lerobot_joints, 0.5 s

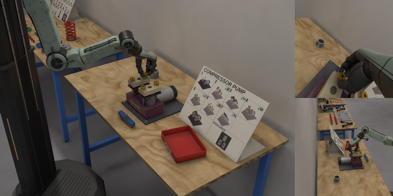R joints -25 2 108 19 -78 -31, 486 274 192, 1 0 -100, 55 83 0, 18, tips 19 37 149, 31 75 150, 8 73 149, -14 51 68. Torso joints 829. Base. Camera 1029 -1315 1103, -27 80 -54, 95 31 -1
{"j1.pos": -24.6, "j2.pos": 2.4, "j3.pos": 107.9, "j4.pos": 18.8, "j5.pos": -78.0, "j6.pos": -30.7, "grip.pos": 16, "thumb_x.pos": 18.8, "thumb_y.pos": 37.1, "thumb_z.pos": 148.6, "index_x.pos": 31.0, "index_y.pos": 75.3, "index_z.pos": 150.3, "middle_x.pos": 8.4, "middle_y.pos": 73.2, "middle_z.pos": 149.3, "ring_x.pos": -13.7, "ring_y.pos": 51.2, "ring_z.pos": 67.7, "t1.pos": 828.9, "forward.pos": 0.0, "left.pos": 0.0, "turn_left.pos": 0.0}

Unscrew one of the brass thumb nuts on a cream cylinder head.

{"j1.pos": -19.4, "j2.pos": 14.3, "j3.pos": 92.6, "j4.pos": 37.0, "j5.pos": -98.8, "j6.pos": -73.6, "grip.pos": 3, "thumb_x.pos": 21.6, "thumb_y.pos": 56.2, "thumb_z.pos": 142.7, "index_x.pos": 29.0, "index_y.pos": 63.2, "index_z.pos": 146.5, "middle_x.pos": 8.1, "middle_y.pos": 65.4, "middle_z.pos": 146.1, "ring_x.pos": -13.7, "ring_y.pos": 51.3, "ring_z.pos": 67.2, "t1.pos": 828.9, "forward.pos": 0.2, "left.pos": 0.0, "turn_left.pos": 0.0}
